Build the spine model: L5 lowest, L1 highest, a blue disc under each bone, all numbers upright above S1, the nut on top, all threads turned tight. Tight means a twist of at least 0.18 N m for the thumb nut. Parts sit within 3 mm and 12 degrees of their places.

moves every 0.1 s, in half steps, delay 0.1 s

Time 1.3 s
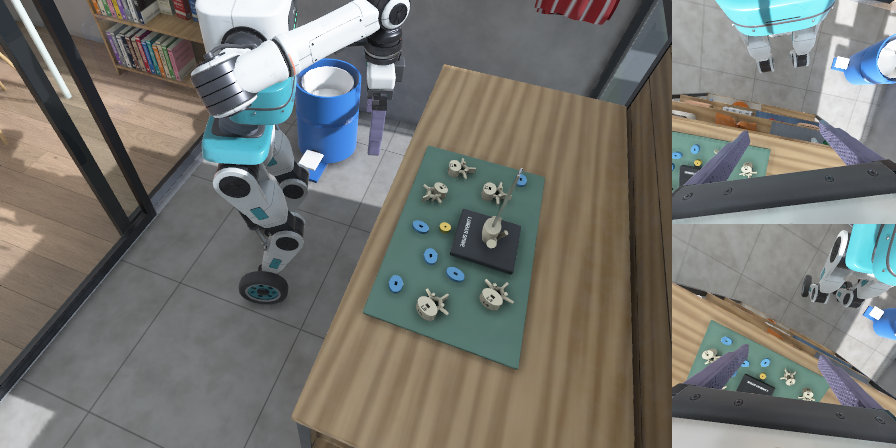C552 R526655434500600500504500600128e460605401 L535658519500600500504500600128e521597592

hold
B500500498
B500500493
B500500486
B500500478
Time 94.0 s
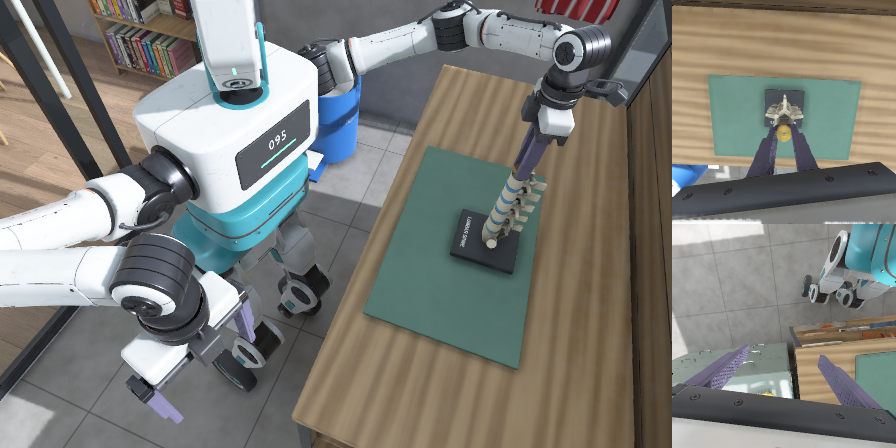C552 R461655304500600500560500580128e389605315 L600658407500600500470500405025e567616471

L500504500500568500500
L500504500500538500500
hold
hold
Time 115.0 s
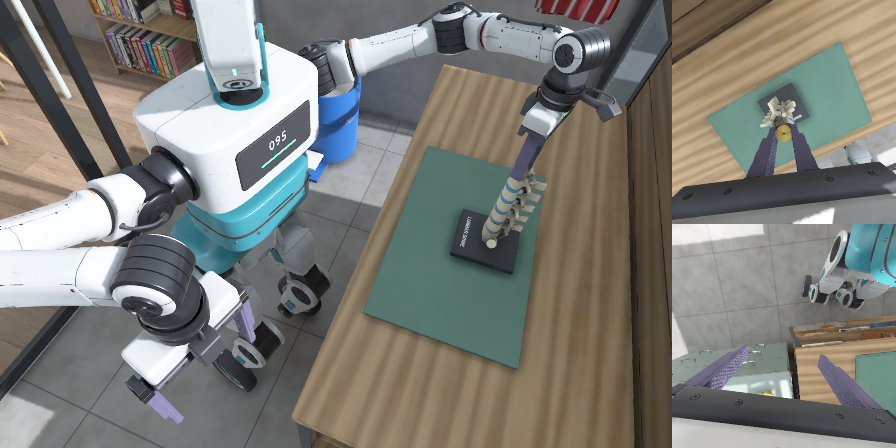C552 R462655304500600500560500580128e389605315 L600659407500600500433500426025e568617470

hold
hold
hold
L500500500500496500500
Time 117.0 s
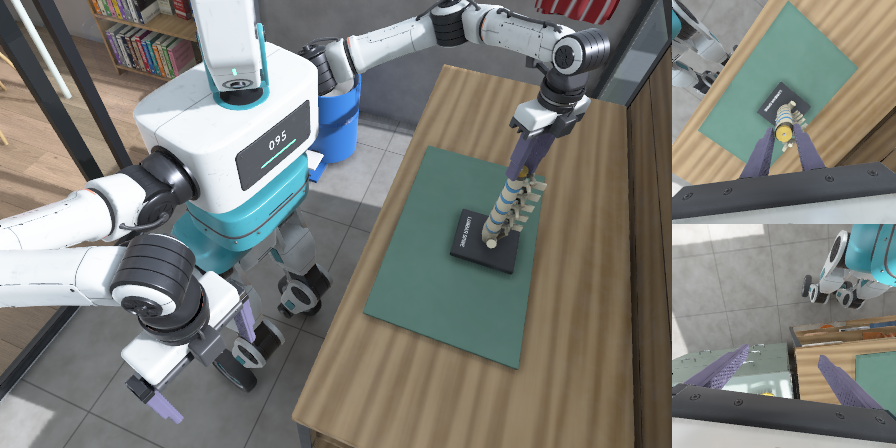C552 R462655304500600500560500580128e389605315 L600659407500600500585500552036e566613471

L500498500498392500500
L500500500498392500500e496490501
L500500500500390500500
L500500500500390500500
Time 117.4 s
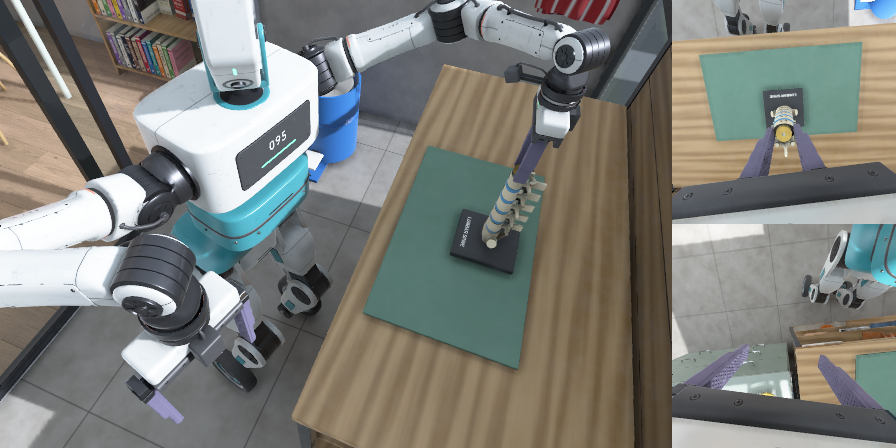C552 R462655304500600500560500580128e389605315 L600659407500600500521500598036e565611471

L500500500500390500500e494490501
L500500500500392500500
L500500500500410500500
L500500500500432500479
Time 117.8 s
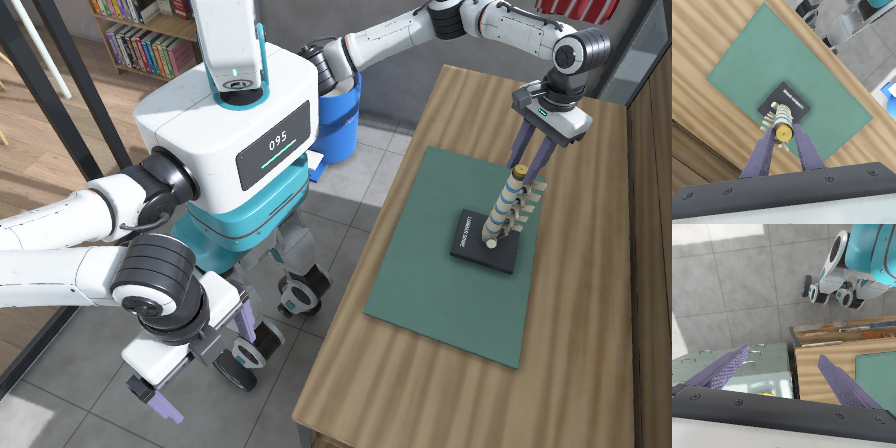C552 R462655304500600500560500580128e389605315 L600659407500600500444500583036e564608471

L500500500500462500500
L500500500500486500500
hold
L500500500
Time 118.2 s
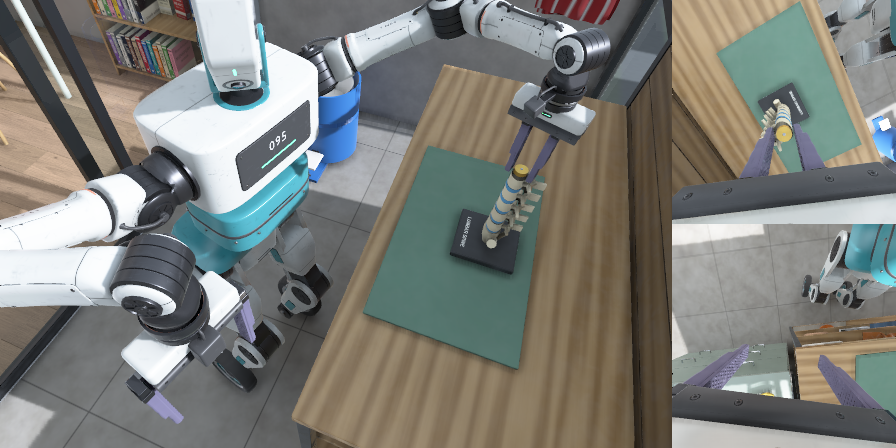C552 R462655304500600500560500580128e389605315 L600659407500600500425500567031e564608471

hold
L500500500500504500500e497494503
L500500500500540500500e498498502
L500500500500586500500
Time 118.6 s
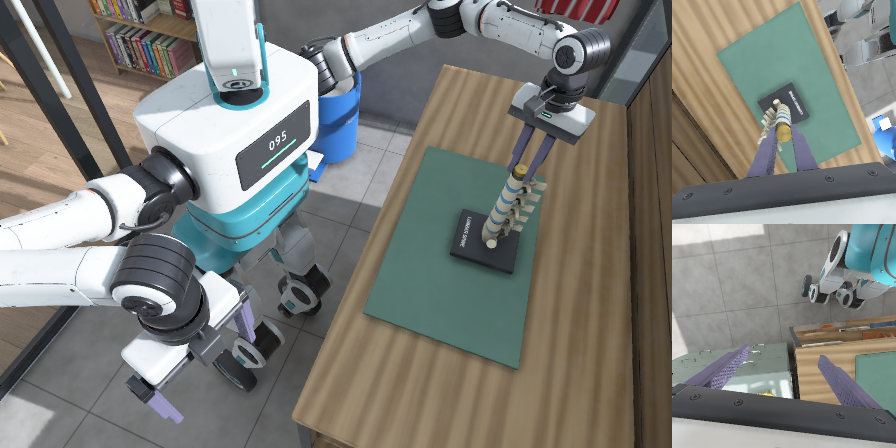C552 R462655304500600500560500580128e389605315 L600659407500600500429500570025e564608471

L500500500500610500500
L500500500500616500500e504508501
L500500500500618500500
L500500500500618500500
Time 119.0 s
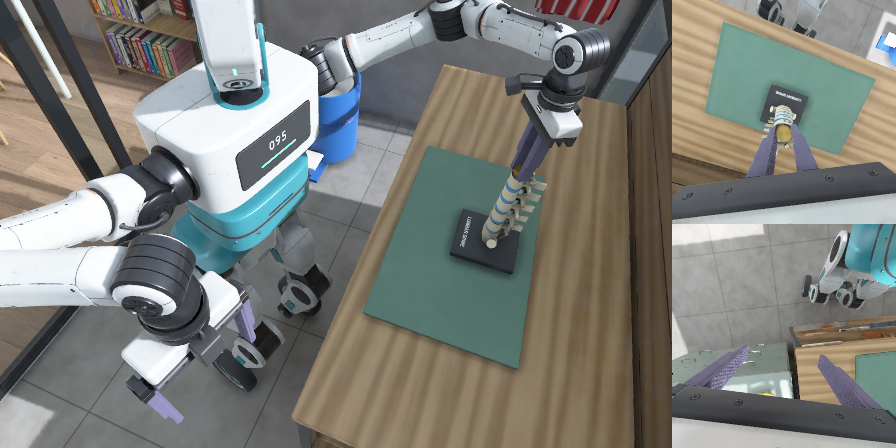C552 R462655304500600500560500580128e389605315 L600659407500600500502500600025e565610471

L500500500500618502500e503510497
L500500500500616502500
L500500500500616500500e502506500
L500500500500618500500
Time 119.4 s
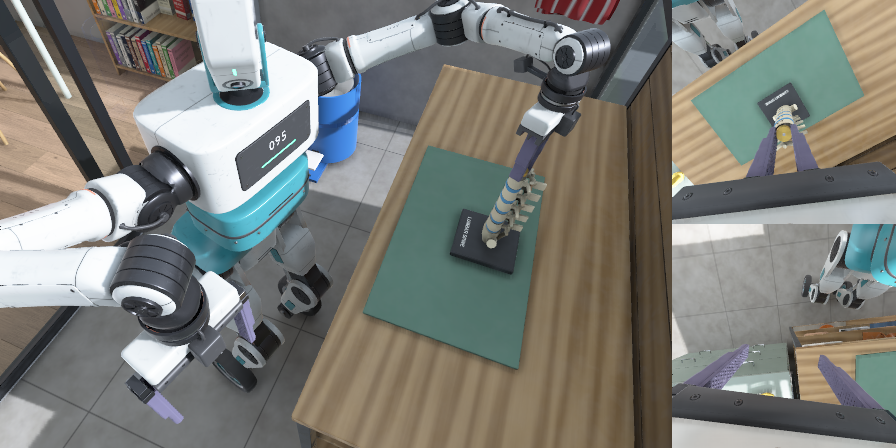C552 R462655304500600500560500580128e389605315 L600659407500600500578500563025e566612471

L500500500500618500500
L500500500500618500500e502506502
L500500500500618500500
L500500500500618500500
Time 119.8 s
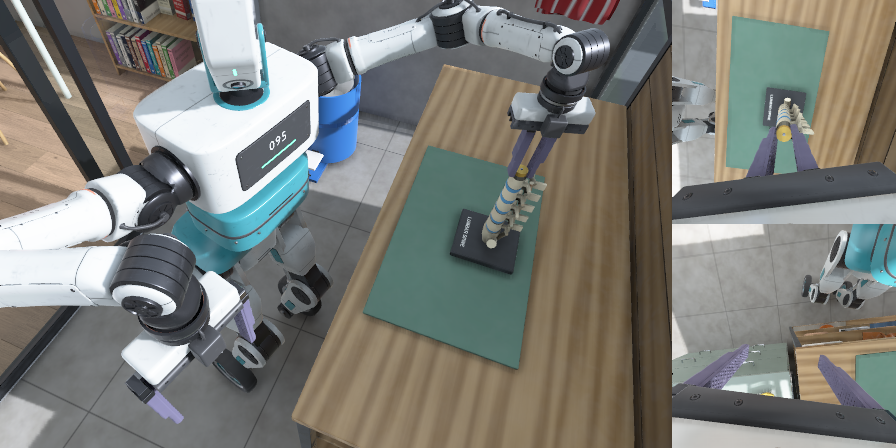C552 R462655304500600500560500580128e389605315 L600659407500600500598500479025e567614471

L500500500500616500500e502506500
L500500500500616500500
L500500500500618500500
L500500500500618500500e502504500
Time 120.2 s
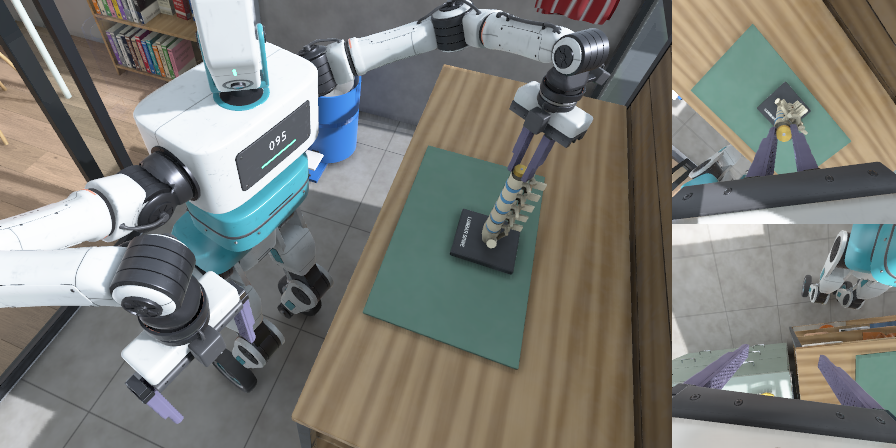C552 R462655304500600500560500580128e389605315 L600659407500600500547500412025e567615471

L500500500500598500500
L500500500500574500500
L500500500500546500500
hold
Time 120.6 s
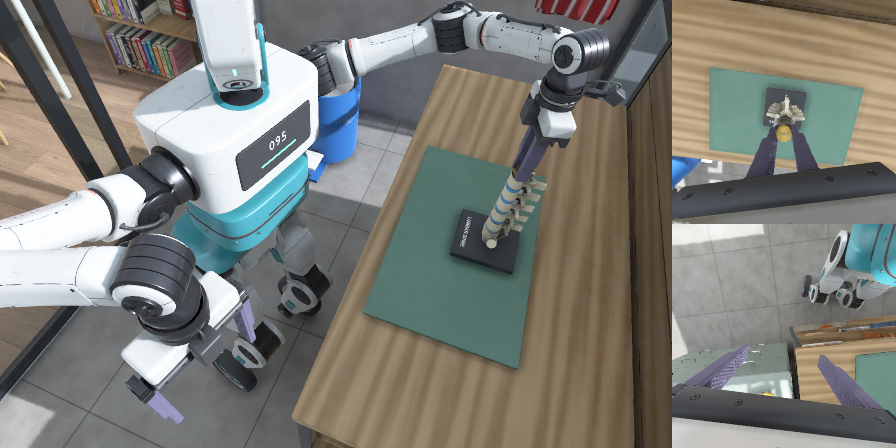C552 R462655304500600500560500580128e389605315 L600659407500600500486500401025e568617471

hold
L500500500500504500525
hold
hold
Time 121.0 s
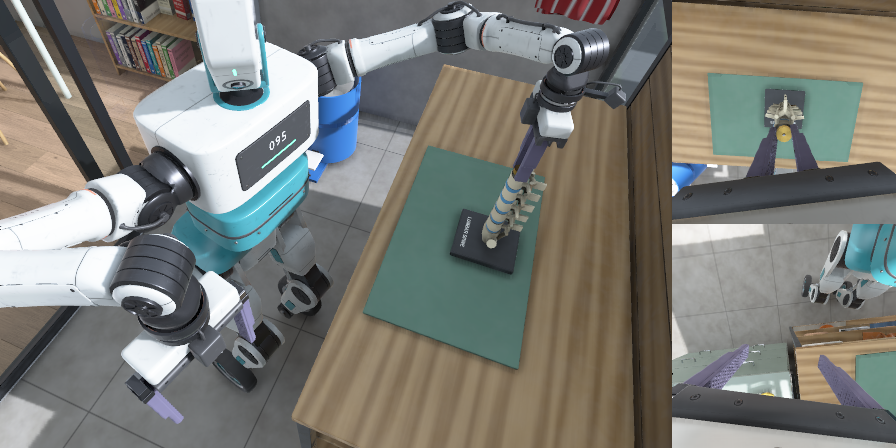C552 R462655304500600500560500580128e389605315 L600659407500600500482500402027e568617471

hold
L500498500
L498476500
L496448501e484460491
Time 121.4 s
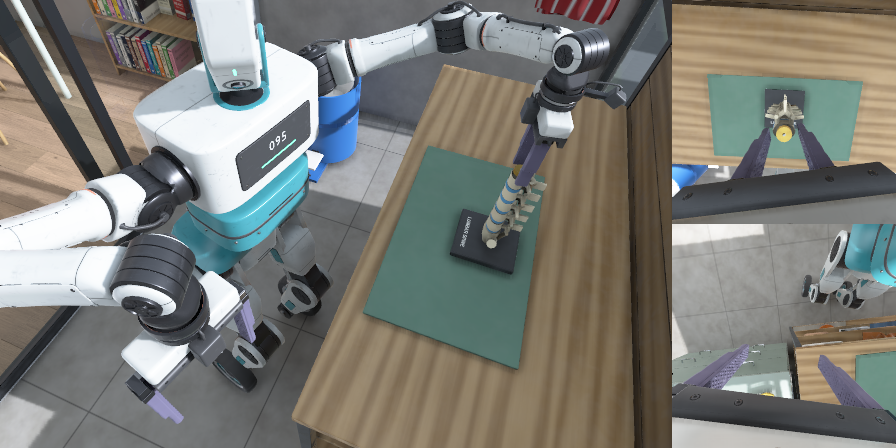C552 R462655304500600500560500580128e389605315 L600659408500600500481500402050e568617470

L470438511496500491500e474442532
L436444525491500479500e474454578
L416460537490500476500e478478593
L414476538490500476500e480492586
